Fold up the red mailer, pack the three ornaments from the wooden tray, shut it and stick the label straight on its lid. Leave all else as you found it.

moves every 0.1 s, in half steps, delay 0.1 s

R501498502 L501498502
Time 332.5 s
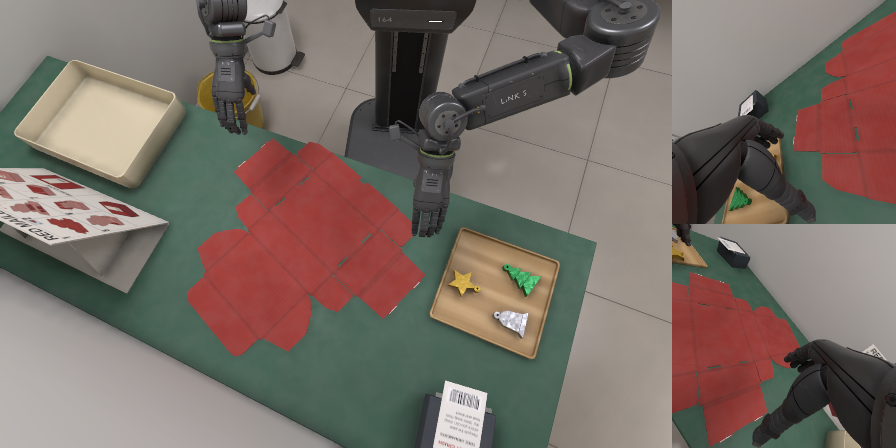C568 R434663382500600500484500401081t513490603i518589604m503590605r489590602l476588586e405616473 L521682329500600500516500599081t513510603i518411604m503410605r489410602l476412586e597627377

R501496502 L501496502
R501488502e501488498 L501488502e498490499
R503474503e501474498 L502476501e500478500
R503460503e501458498 L504460501e500462500
R503446503e501448498 L504448501e500452500
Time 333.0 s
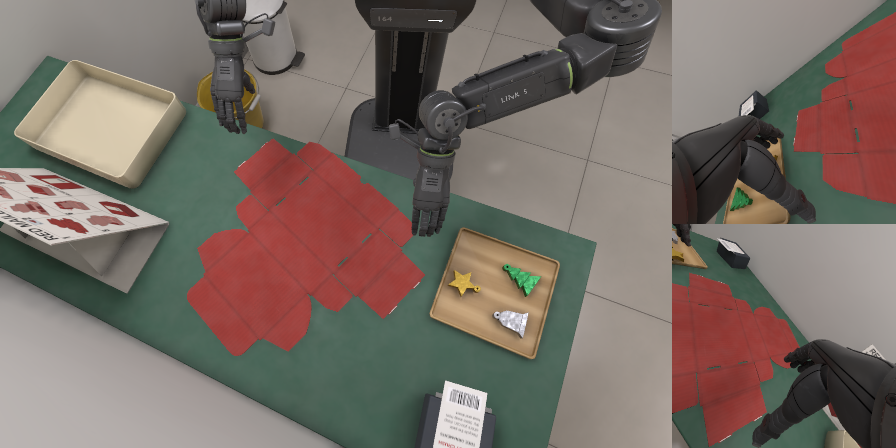C568 R434662382500600500484500401081t513490603i518589604m503590605r489590602l476588586e405615473 L521681329500600500516500599081t513510603i518411604m503410605r489410602l476412586e597625377

R501434502e502440499 L503434503e500444500
R501432502e502438499 L501432502e500442500
R501432502e502438499 L501432502e498440499
R501436502e501440496 L502438501e498442499
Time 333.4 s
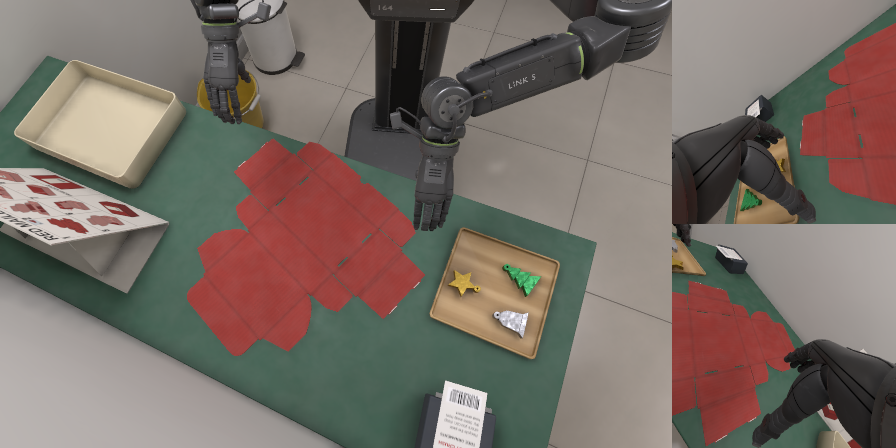C568 R434653382500600500484500401081t513490603i518589604m503590605r489590602l476588586e405607474 L521672329500600500516500599081t513510603i518411604m503410605r489410602l476412586e597617377

R502438501e501440496 L502440501e498442499
R502444501e501442496 L501444502e498444499
R501446502e501444498 L501446502e498446499
R503444503e501444498 L501444502e500446500
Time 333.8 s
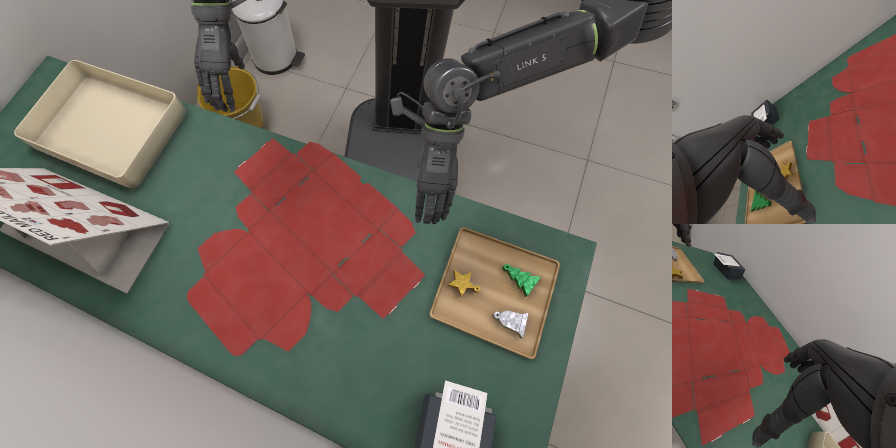C568 R434643382500600500484500401081t513490603i518589604m503590605r489590602l476588586e405597474 L521662329500600500516500599081t513510603i518411604m503410605r489410602l476412586e597608377

R503446503e501444498 L503444503e500448500
R503446503e501446498 L503446503e500450500
R501450502e501448498 L504450501e500452500
R501450502e499448498 L502452501e498452499
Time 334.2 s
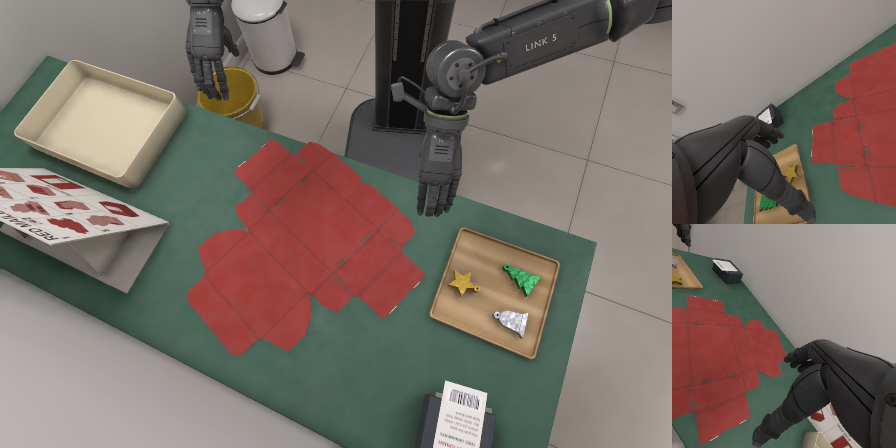C568 R434635382500600500484500401081t513490603i518589604m503590605r489590602l476588586e405589474 L521654329500600500516500599081t513510603i518411604m503410605r489410602l476412586e597599377

R501446502e499444498 L502446501e498448499
R503442503e499442498 L501444502e498444499
R503440503e501440498 L503440503e498442499
R503440503e501440498 L503442503e500444500
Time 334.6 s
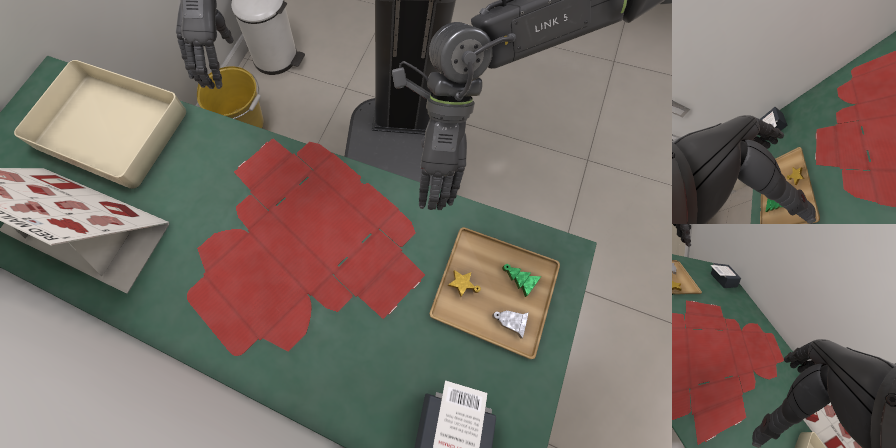C568 R434627382500600500484500401081t513490603i518589604m503590605r489590602l476588586e405581474 L521645329500600500516500599081t513510603i518411604m503410605r489410602l476412586e597591377

R501442502e501440496 L503442503e498444499
R501448502e499442496 L501448502e499446498
R501458502e497450495 L501458502e499452498
R503470503e499464496 L502470501
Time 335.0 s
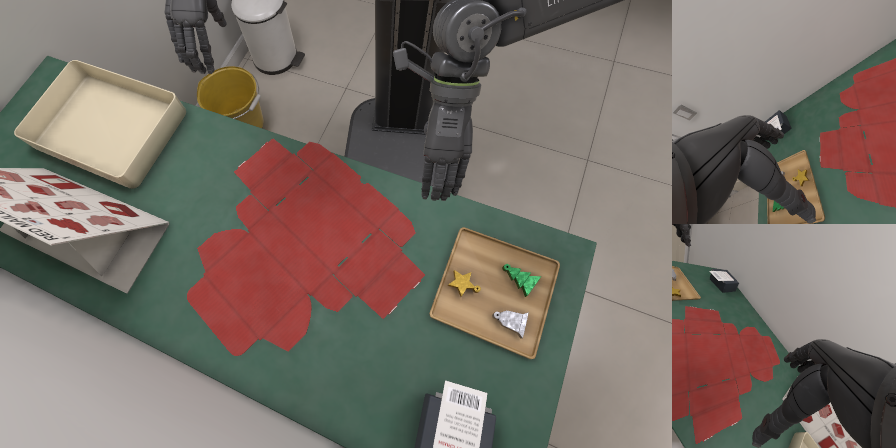C568 R434618382500600500484500401081t513490603i518589604m503590605r489590602l476588586e405572474 L521637329500600500516500599081t513510603i518411604m503410605r489410602l476412586e597582377

hold
hold
L503496503
hold
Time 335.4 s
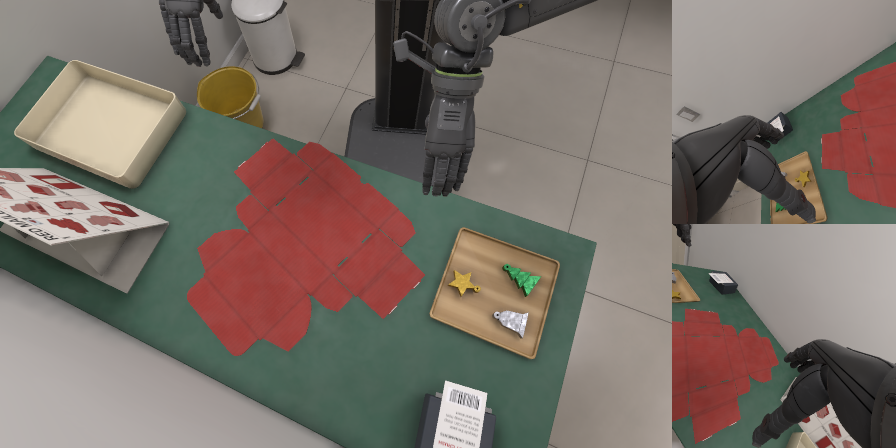C568 R434615382500600500484500401081t513490603i518589604m503590605r489590602l476588586e405568473 L521633329500600500516500599081t513510603i518411604m503410605r489410602l476412586e597578377

hold
R501498502
hold
B502500496
B509498484
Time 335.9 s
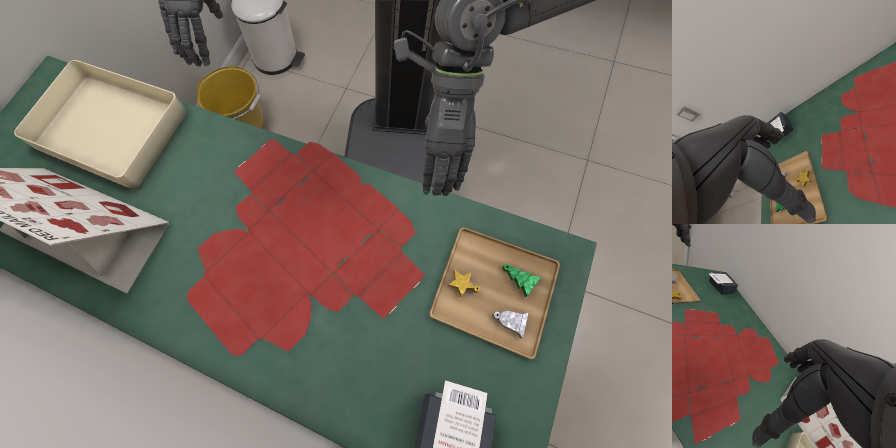C568 R434614382500600500484500401081t513490603i518589604m503590605r489590602l476588586e405568473 L521633329500600500516500599081t513510603i518411604m503410605r489410602l476412586e597578377

B519496466
B529494450
B534493441
B534492439
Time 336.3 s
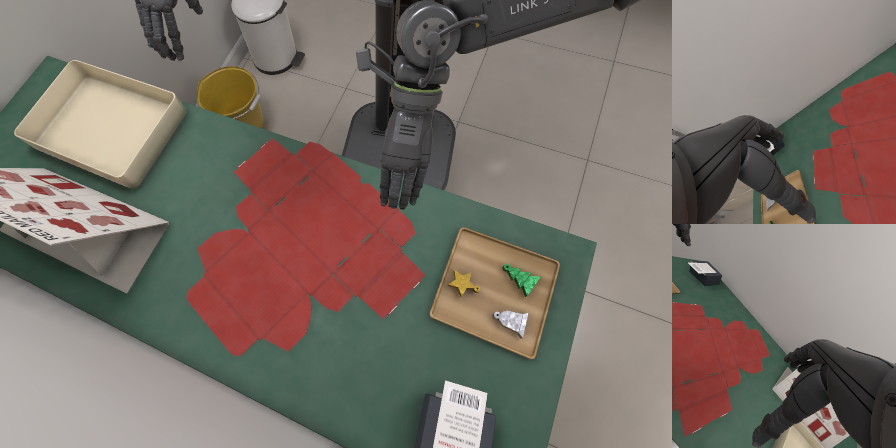C568 R421614385500600500473500404081t513490603i518589604m503590605r489590602l476588586e403567478 L502633323500600500527500596081t513510603i518411604m503410605r489410602l476412586e585578364

L499498502 B531493445
B524495458
B513497476
hold
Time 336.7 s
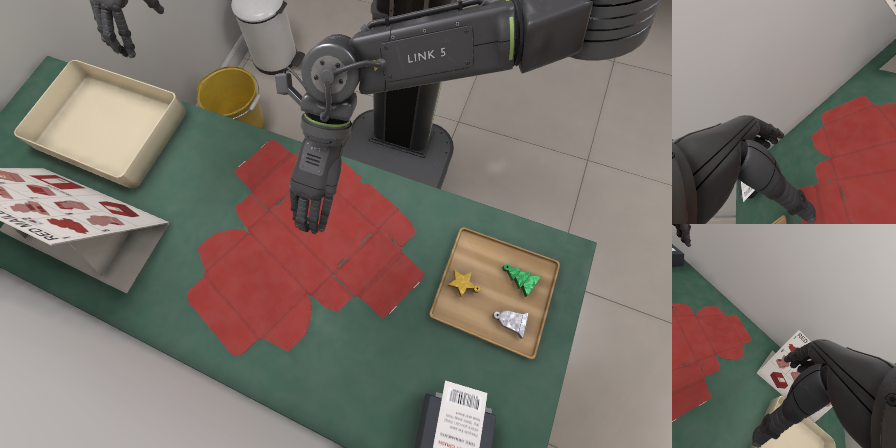C568 R403615390501600500459500409081t513490603i518589604m503590605r489590602l476588586e399568486 L473634317501600500541500591081t513510603i518411604m503410605r489410602l476412586e561577345

hold
hold
R501500498
hold
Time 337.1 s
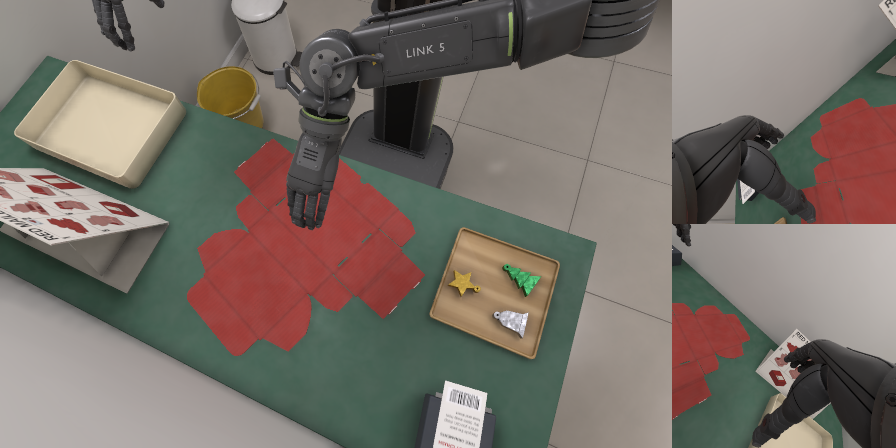C568 R404614392500600500459500409081t513490603i518589604m503590605r489590602l476588586e399568487 L474633318500600500541500591081t513510603i518411604m503410605r489410602l476412586e559577344

hold
hold
hold
hold
